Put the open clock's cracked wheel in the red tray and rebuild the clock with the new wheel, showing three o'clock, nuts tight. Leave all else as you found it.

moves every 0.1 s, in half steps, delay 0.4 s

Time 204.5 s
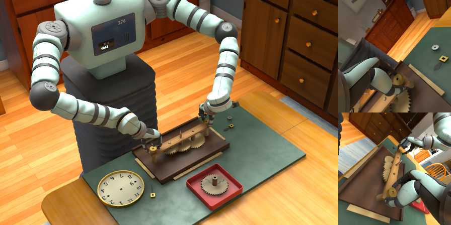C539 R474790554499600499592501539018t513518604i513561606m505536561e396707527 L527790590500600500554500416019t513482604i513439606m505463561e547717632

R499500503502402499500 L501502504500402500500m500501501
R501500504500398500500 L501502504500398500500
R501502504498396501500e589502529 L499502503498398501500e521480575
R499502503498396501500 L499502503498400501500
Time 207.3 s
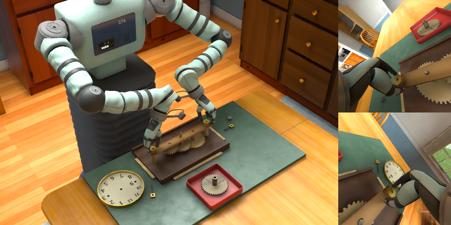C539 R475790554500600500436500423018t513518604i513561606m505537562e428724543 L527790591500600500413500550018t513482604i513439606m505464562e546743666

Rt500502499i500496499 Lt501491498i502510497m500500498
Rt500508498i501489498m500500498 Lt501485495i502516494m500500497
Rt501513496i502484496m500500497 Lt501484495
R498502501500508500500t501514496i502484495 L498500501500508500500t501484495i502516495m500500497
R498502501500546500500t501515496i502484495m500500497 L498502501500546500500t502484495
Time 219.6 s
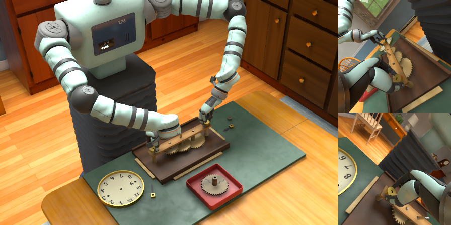C539 R475791554500600499455500589011t513523604i514555605m506537553e422720538 L527791591500600500580500560010t514476604i512444606m505462552e558711664

R496502501499598498500t503516495 L499500503501600497500
R496502501499598498500e457448482 L499500503501602497500
R498502501499582498500 L498500501501586497500
R497500503501556497500 L498500501502558499500
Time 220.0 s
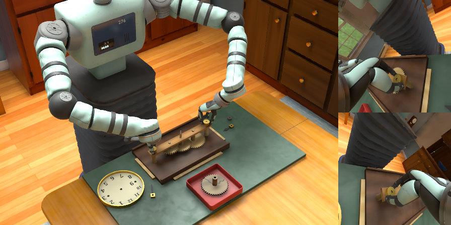C539 R475791554499600500528501596011t513523604i514555605m506537553e405720531 L527791591499600499599501489011t513477604i512444605m505462552e554717651

R497500505502530499500 L499500503500532500500
R499502504500510500500 L499500503499514498500
hold
R497500503
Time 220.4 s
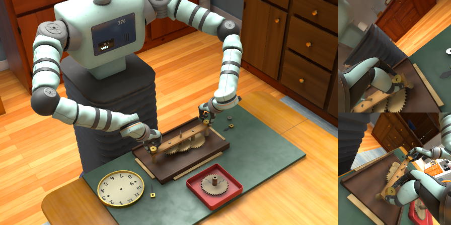C539 R475791553499600499584501555010t514523604i514555605m506537553e396711527 L527791591499600500568500427011t513477605i513445605m505462552e549717636

hold
Rt505515495i501485495
hold
R497500505
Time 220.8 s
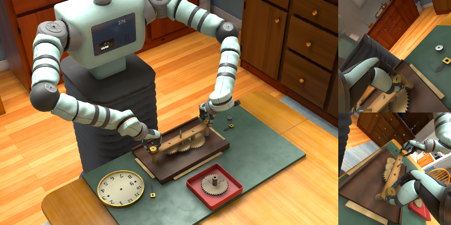C539 R475791553500600500590500543011t513523604i514555605m506537553e396708527 L527791591500600500557500418011t513477605i512445605m505462552e548718634

hold
hold
R499500504500504500500 L499498503500504500500
R497502505500526500500e484514501 L499498503500526500500
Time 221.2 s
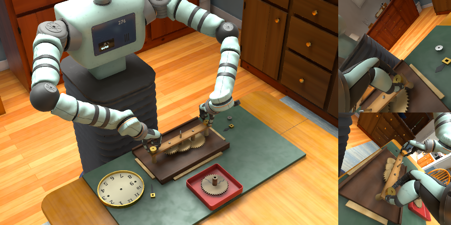C539 R475791553500600500590500543010t514523604i513555605m506537553e396707527 L527791591500600500557500418011t513477605i512445605m505462552e547718634

R497502505500550500500 L498500501500550500500
R497502505500564500500 L496498501500564500500
R497502503500576500500 L497498503499574498500
R499500503497576499500 L499500503499574498500t498484495i503518494
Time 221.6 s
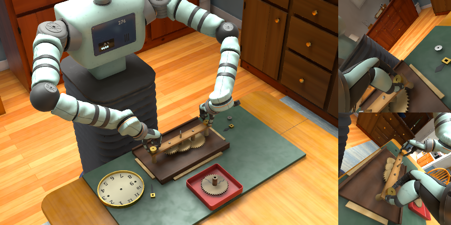C539 R475791554499600500592501540011t514523604i513555605m506537553e396707527 L527791591500600500553500415011t513477605i512445605m505462552e547718634

R501500502497560499500 L498500501500558500500
R500500500499538498500 L499500503500536500500
R499500498499518498500t501513497i502488497 L499500503500516500500
R497500499497506499500t500514496i502486496
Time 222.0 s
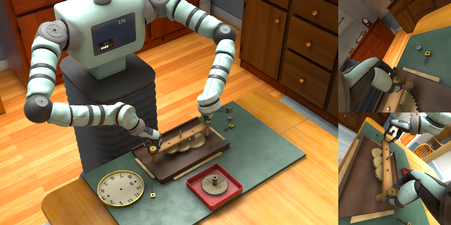C539 R475791554499600501600501490011t514523604i513555605m506537553e388721529 L527791591500600500505500400011t514477605i512445605m505462552e545718630

R497500499 Lt495484494
hold
R498502501500500500500t501514496
hold
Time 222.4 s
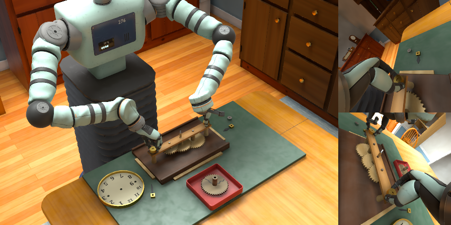C539 R475790554500600501594500467010t516524604i513555605m506537553e387728532 L527791591499600500482500402011t515478605i513446605m505462552e544718629

hold
hold
R498502501
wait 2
Lt494483495
Rt501511497i501488497 Lt495487497i503514496
Rt500504499i500496499 Lt498495499i501505499
R496500499t500499500i500501500 Lt501500500i500499500
Rt500499500 Lt501501500
R497502499t500498500i500501500 Lt500502500i500498500
Rt500498500i500501500 Lt499502500i500498500
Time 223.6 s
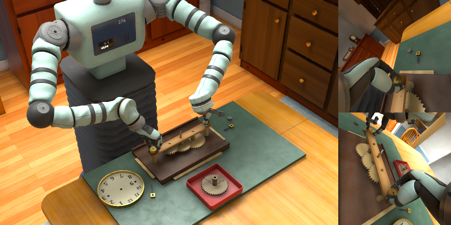C539 R475791554500600500594500466010t514524604i513555605m506537553e387729532 L527791591499600500483500401012t514478604i513445605m505462552e544718629

Rt500495500i500504500m500500501 Lt499504500i500494500m500500501
Rt499496500m500499505 Lt499504500i500495500m500501505
Rm500499506 Lt498502500i500497500m500502506
Rm500499506 Lm500501506
Rm500500505 Lt499499500m500500505
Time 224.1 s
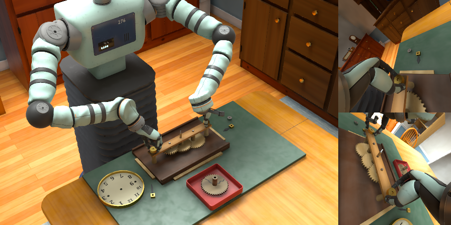C539 R475790554500600500594500466013t514522604i513558606m506537553e387729532 L527791591499600500482500402016t515481605i513443606m505462552e544718629

Lm500500504
R499498503 L501498502m500500502
R499482503 L501482502m500500502
R497462499t499499501 L498464501
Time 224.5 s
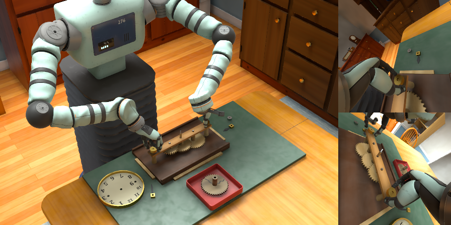C539 R475790554500600500594500466018t514518604i513561606m506536559e387729532 L527791591499600500482500402020t513484605i512438606m505464558e544718629

R488450487500492500500 L490446495500492500500
R473450475500480500500 L479436486500478500500
R450478455501464502500 L454450466500452500500
R434512437501452502500 L431474446502426499500
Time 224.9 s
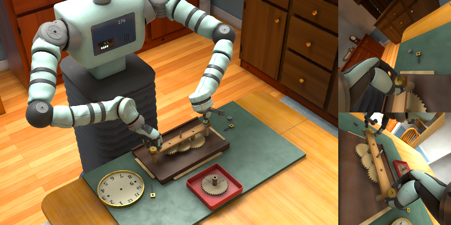C539 R475789554500600500594500466018t513518604i513562606m506536562e387728531 L527789591499600500482500402019t513483605i513438606m505464562e544717629

R432528431500452500500 L423488440502418499500
R436532434500454500500 L425494442500420500500
R439530437500456500500 L428496445498422501500
R444528440498458501500e469504508 L431500448498424501500e484518488
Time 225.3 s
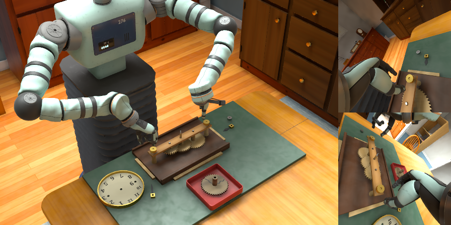C539 R469780548499600500598501482019t513517605i513562606m506536562e379716528 L522777587500600499502499400019t513483605i513438606m505464563e544707625

R444530442498456501500e464540513 L431504448499424503500e488528495
R437534438500450500500e477548513 L424508444497418503500e491536499
R434534435501448497500e492542509 L420512439498412501500e489530499
R435534439501450497500 L418516438498410501500e487518493
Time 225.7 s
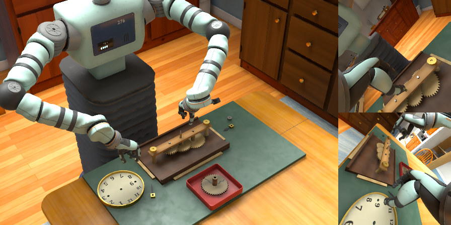C539 R454786533499600500599501517019t513517605i513562606m506536562e370705528 L505774573501600501559500420019t513483605i513438606m505464563e537707617

R443532444500456500500 L420518437498410501500e486506490
R461530462498470501500 L420522439496410501500e479494481
R479524479498482501500 L423528440496414501500
R492512494 L427542447496420499500
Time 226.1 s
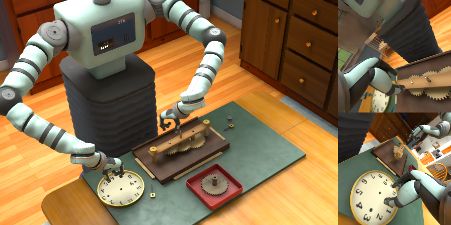C539 R440793518500600500586500551019t513517605i513562606m506536562e364715531 L488775560501600501595500470019t513483605i513438606m505464563e534714616

L436560455496430499500
L452572467496450501500
L471576480496470501500e449520476
L487562492496486501500e467524489
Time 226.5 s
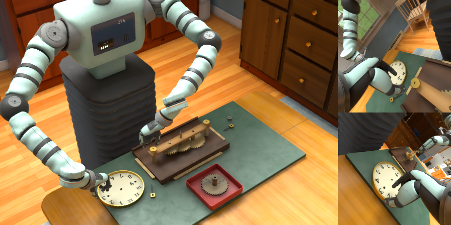C539 R431799508501600501571499570019t513517605i513562606m506536562e368721532 L471780546501600501593499536019t513483605i513438606m505464563e528714611

L498542501
L501522504
hold
hold
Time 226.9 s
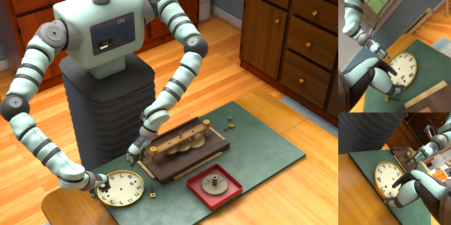C539 R430800508500600500571500571019t513517605i513562606m506536562e369722532 L460794538500600501572499569019t513483605i513438606m505464563e515715603

L499502503
hold
hold
hold
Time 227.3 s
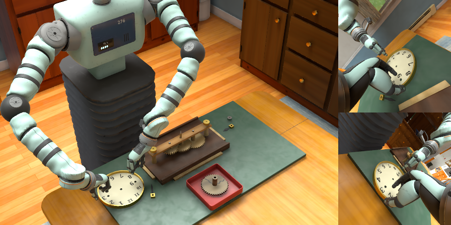C539 R430800508500600500571500571019t513517605i513562606m506536562e369722532 L460800537500600500571500571019t513483605i513438606m505464563e514719603

hold
hold
R503500501 L501502504
hold
R503502501
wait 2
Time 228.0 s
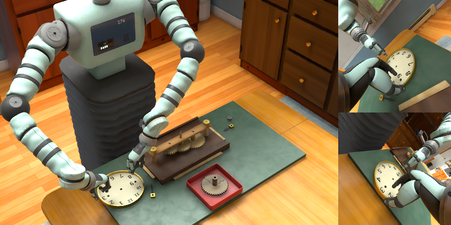C539 R430800508500600500571500571019t513517605i513562606m506536562e369722532 L460800537500600500571500571019t513483605i513438606m505464563e513719603

R501516502t500506500i500495500 L501518502t499496500i500505500
R500532500t500507500i500494500 L501534502t499494500i500506500
R498536501i500494500e511532507 L501536502t500495500i500506500
R499534503t500506499i500495499 L503532501i500504499
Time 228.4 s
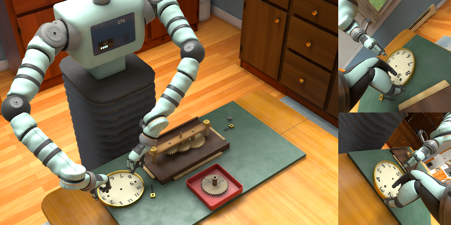C539 R431800508500600500571500571019t513517605i513562606m506536562e369722531 L460800537500600500571500571019t513483605i513438606m505464563e513719603

R499520503t500501500i500498500 L501520502t501493498i501509498m500500499
R501506502 Lt500499499i500503499m499500500
Rt500499500 Lt500494498i501506498m500500499
Lt499502501i499496501m500500501
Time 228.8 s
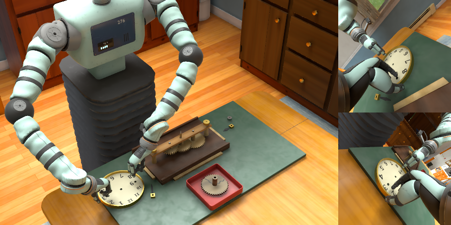C539 R431805508500600500571499571011t513523605i513556606m506536562e371727533 L460806537500600500571500571012t512478605i513443606m505464563e512725605

Rt500504500i500496500 Lt500501501i500499501
Rt500506500i500494500 Lt500499501i500500501
Ri500494500 Lt500496500i500503500
Rt500506500i501493500 Lt500495500i500504500
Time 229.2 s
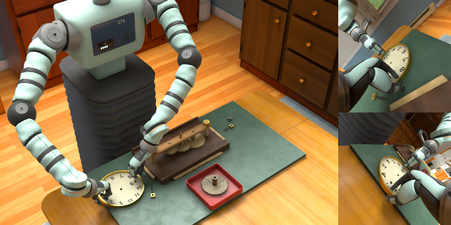C539 R431808508500600500571500571009t513524605i513555606m506536562e372729533 L460808537500600500571500571004t513473603i513450604m505464562e511727605

Rt500505500i501493500 Lt500496500i500504500m500500499
Rt500505500i501493499 Lt500496500i500504500
Ri500496499 Lt500496500i501504500
Rt501508497i502490497m500500499 Lt500496500i501504500
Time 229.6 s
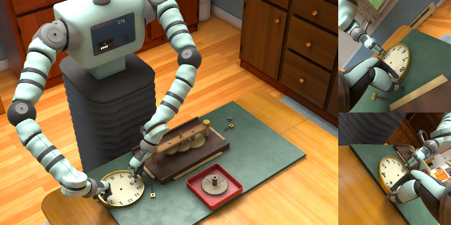C539 R431808508500600500571500571001t513529605i513549606m506536562e372729533 L460808537500600500571500571003t513472604i513450605m505464563e511727605

Rt502516493i503483493m500500498 Lt500496500i500499500
Rt502521490i504479489m500500497 Li500499500
Rt502520491i503479490 L501502504t500494498i501509497
Rt502521491i504479490m500500497 Lt501488494i503517493m500500498
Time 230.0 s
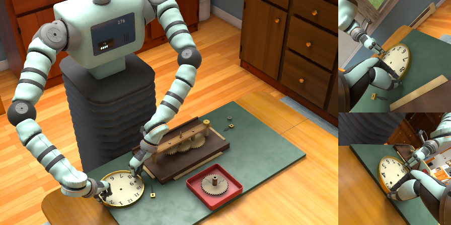C539 R431808508500600500571500571000t513532605i514545606m506536562e372729533 L460808537500600500571500571000t513468604i514453606m505464562e511727605

Ri504479490 Lt502482492i504522490m500500497
Rm500500497
Lt502483492m500500497
hold
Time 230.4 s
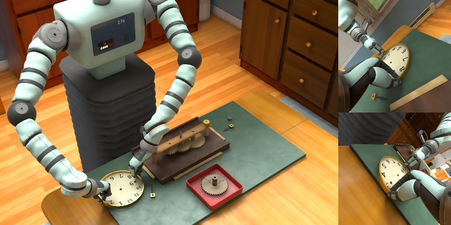C539 R431808508500600500571500571000t513534604i514544606m506536559e372729533 L460808537500600500571500571000t513465604i514454606m505464562e511727605

Rm500500498 Lm500500497
R501498502 L501500502
R501490502 L501490502
R501478502m500501498 L501478504m500500498
R499462503 L501462504
R499446503 L499446504
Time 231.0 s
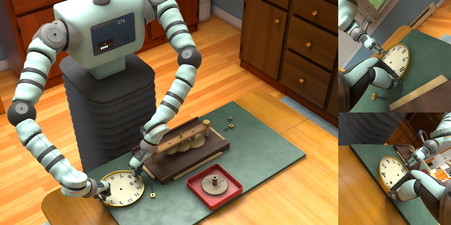C539 R431808508500600500571500571000t513534604i514544606m506536555e372729533 L460808537500600500571500571000t513465604i514455605m505464557e511727605

R504432505 L504434507m500499498e522432491
R510426512 L510426513
R527426527 L528428529
R547432544 L545434545
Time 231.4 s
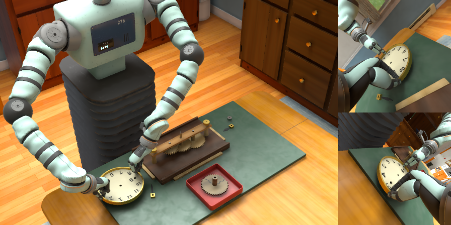C539 R431801508500600500571500570000t513534604i514544606m506537553e369726533 L460801537500600499571501571000t513465604i514455605m505463555e513723604

R561444554 L560446557
R568456563e524472488 L568458563
R571470566 L571472568502500499500e565454555
R573480567 L572484570e561460561
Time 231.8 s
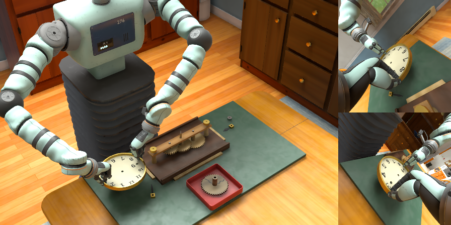C539 R435786512500600500571500570000t513534604i514544606m506537553e365717531 L464786541500600499571500571000t513465604i514455605m505462553e520707604

R574484569 L572488570e561476569
R574486569 L573490572e560480578
R574490571 L573494572
R574492571 L574494571
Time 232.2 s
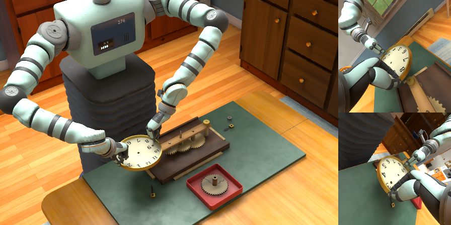C539 R450777525500600500571500570000t513534604i514544606m506537553e369711529 L479777554500600499571501571000t513465604i514455605m505462553e535695615

R574496569 L573498572
R576500569 L572504570502498499500
R568508565 L568510565
R560516557e570504510 L559516555
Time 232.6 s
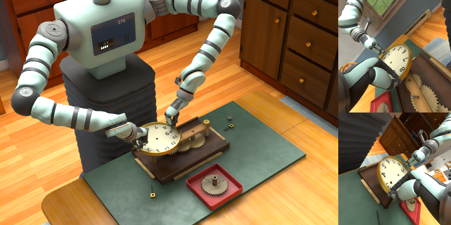C539 R467774540500600500571500570000t513534604i514544606m506537553e381711527 L496774569500600499571501571000t513465604i514455605m505462553e548691631

R539524536 L537526537
R518528517 L516530518
R504520507 L504520505
L498506501
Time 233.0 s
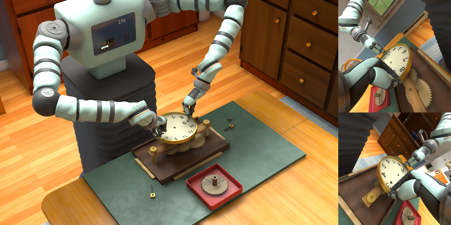C539 R483775554500600500571500571000t513535604i514545606m506537553e396713528 L512775584500600499570500571000t513465604i514455605m505462553e556692651

hold
hold
hold
hold
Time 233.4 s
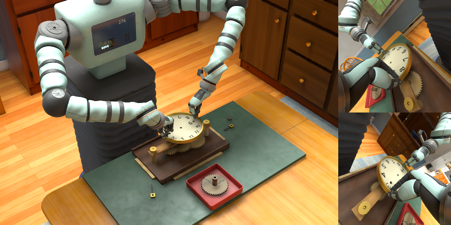C539 R487779558500600500571500571000t513535604i514544606m506537553e403716530 L516780587500600500570500571000t513465604i514455605m505462553e558696658

hold
hold
hold
hold
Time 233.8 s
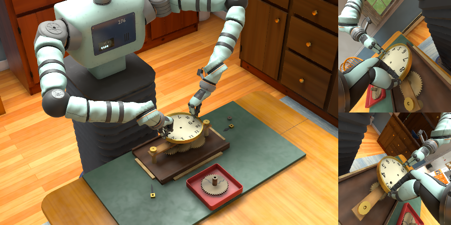C539 R487779558500600500571500571000t513535604i514544606m506537553e403716530 L516779587500600500570500571000t513465604i514455605m505462553e558696658

hold
R496502499 L496500499
hold
L496502501
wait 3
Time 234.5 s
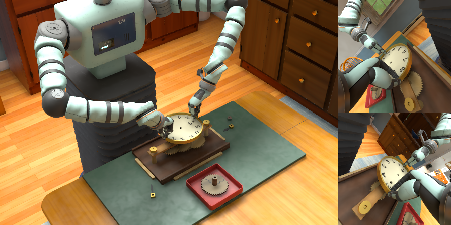C539 R486779558500600500571500571000t513534604i514544606m506537553e403716530 L516779587500600500570500571000t513465604i514455605m505462553e558696657

R497502499 L497502499
R497504497500498500500 L497504497
R497508499 L497508499
R498510501 L498512501
R498512501 L498512501
R498512501 L498510501
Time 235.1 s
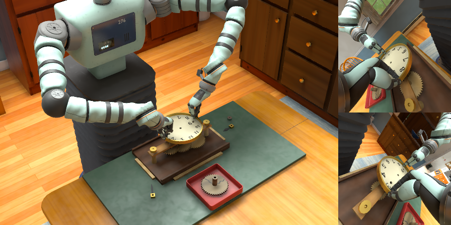C539 R486779557500600500571500571000t513534604i514544606m506537553e403716530 L516780587500600500570500571000t513465604i514455605m505462553e558696657

R498510501 L497510503e498498494
R496510501 L497512503e498496494
R496512501 L498512501
R498512501 L498512501
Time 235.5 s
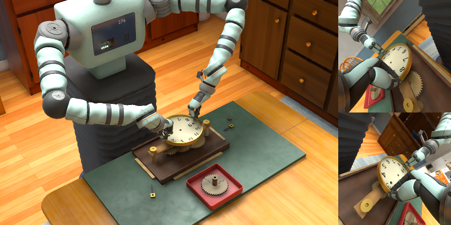C539 R486782557500600500570500571000t513534604i514544606m506537553e403718530 L516782587500600500570500571000t513465604i514456605m505462553e558697656

R498510501 L498510501
R498510501 L498510501
R499512503 L499510503
R499512503 L497510503
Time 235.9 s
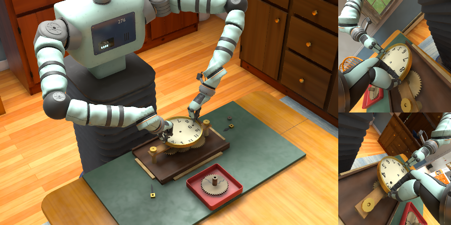C539 R486784557500600500570500571000t513534604i514544606m506537553e403719531 L515784587500600500570500571000t513465604i514455605m505462553e557698655

R498510501 L496512501
R498510501 L498510501
L498506501
hold
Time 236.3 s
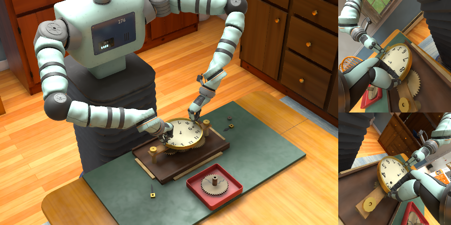C539 R486786557500600500570500571000t513534604i514544606m506537553e403721531 L516786587500600500570500571000t513466604i514456605m505462553e557700655

hold
hold
R498502501 L498502501
R498504501 L498504501
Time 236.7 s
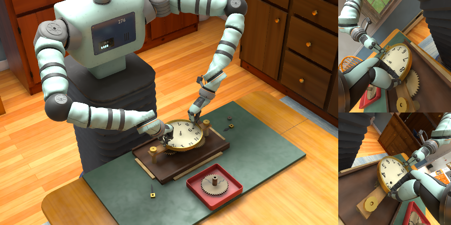C539 R487788557500600500570500571000t513534604i514544606m506537553e403722532 L515788587500600500570500571000t513466604i514456605m505462553e557701654

R498506501 L498506501
R498506501 L498506501
R498508501 L498506501
R498508501 L499508503
R498508501 L497508503
R498508501 L498508501
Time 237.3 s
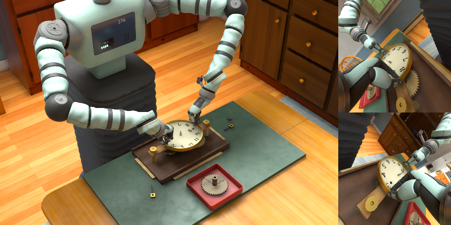C539 R487788557500600500570500571000t513534604i514544606m506537553e403722532 L516789587500600500570500571000t513466604i514456605m505462553e557702654

R498506501 L498506501
hold
hold
Rt500510496i502488495 Lt502491497i502510496
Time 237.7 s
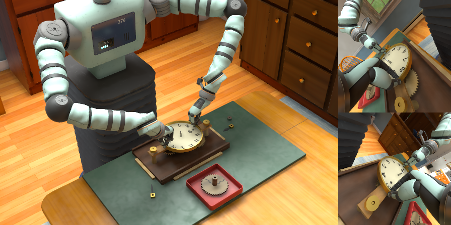C539 R487790557500600500570500571000t513534604i514544606m506537553e404723532 L516790587500600500570500571000t513466604i514456605m505462553e557703654

Rt501500500i500499500 Lt499500500i500501500
Rt500499500i500501500 Lt500501500i500499500
Rt500499500i500502500 Lt500501500i500498500
R498504501t500498500i500502500 Lt500502500i500498500
Rt500498500i499503500 Lt500502500i499497500
Rt500491500i499511499m500499504 Lt500509500i499490500m500500502
Rt500488500i499517497m500500505 Lt500510500i498486499m500501506
